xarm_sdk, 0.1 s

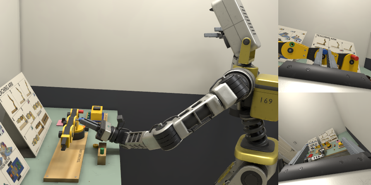R 271 -296 526, 76 64 -7, 59 -74 -31, 110. L 614 357 135, 79 47 40, 51 -86 0, 15. Base. Camera -104 1375 582, 41 -88 -24, -90 -43 7
right.set_servo_cartesian([270.7, -295.9, 526.1, -102.5, -71.2, -38.1])
right.set_gripper_position(850)
left.set_servo_cartesian([614.4, 357.2, 135.4, 0.1, -66.7, -149.4])
left.set_gripper_position(114)
base.move(0.0, 0.0, 0.0)

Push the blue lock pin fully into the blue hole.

left.set_servo_cartesian([622.5, 362.9, 135.4, 0.1, -66.8, -149.3])
left.set_gripper_position(0)
